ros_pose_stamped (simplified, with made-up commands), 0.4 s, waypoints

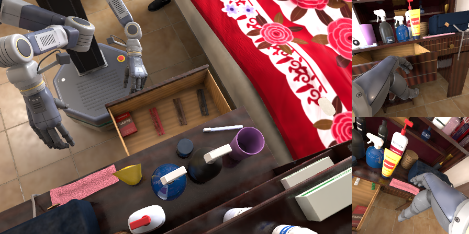R 517 -99 352, 9 13 -99, 98 -18 6, 96, tips 15 -12 123, 21 106 124, 4 106 125, -13 107 122, -28 104 102. L 350 117 71, 41 -52 -75, -90 -11 -42, 56, tips 14 -10 124, 24 -84 125, 7 -77 124, -9 -40 66, -21 -39 60. Camera 842 53 1079, -28 18 -94, 42 90 5
right_pose: {position: {x: 0.5168, y: -0.0986, z: 0.3518}, orientation: {x: -0.765, y: -0.639, z: -0.073, w: 0.021}}
right_gripper: {position: 0.0960}
right_thumb: {thumb_x: 0.0149, thumb_y: -0.0120, thumb_z: 0.1231}
right_index: {index_x: 0.0211, index_y: 0.1056, index_z: 0.1242}
right_middle: {middle_x: 0.0039, middle_y: 0.1063, middle_z: 0.1253}
right_ring: {ring_x: -0.0126, ring_y: 0.1067, ring_z: 0.1216}
right_little: {little_x: -0.0282, little_y: 0.1043, little_z: 0.1022}
left_pose: {position: {x: 0.3499, y: 0.1169, z: 0.0713}, orientation: {x: 0.657, y: -0.665, z: 0.353, w: 0.040}}
left_gripper: {position: 0.0558}
left_thumb: {thumb_x: 0.0145, thumb_y: -0.0098, thumb_z: 0.1241}
left_index: {index_x: 0.0239, index_y: -0.0845, index_z: 0.1252}
left_middle: {middle_x: 0.0066, middle_y: -0.0766, middle_z: 0.1237}
left_ring: {ring_x: -0.0095, ring_y: -0.0402, ring_z: 0.0657}
left_little: {little_x: -0.0215, little_y: -0.0394, little_z: 0.0595}

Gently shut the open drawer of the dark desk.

right_pose: {position: {x: 0.5185, y: -0.0989, z: 0.3505}, orientation: {x: -0.765, y: -0.639, z: -0.073, w: 0.022}}
left_pose: {position: {x: 0.4201, y: 0.1158, z: 0.0693}, orientation: {x: 0.665, y: -0.658, z: 0.353, w: 0.027}}
left_gripper: {position: 0.0620}
left_thumb: {thumb_x: 0.0145, thumb_y: -0.0097, thumb_z: 0.1241}
left_index: {index_x: 0.0239, index_y: -0.0843, index_z: 0.1252}
left_middle: {middle_x: 0.0056, middle_y: -0.0898, middle_z: 0.1257}
left_ring: {ring_x: -0.0095, ring_y: -0.0402, ring_z: 0.0658}
left_little: {little_x: -0.0214, little_y: -0.0394, little_z: 0.0596}
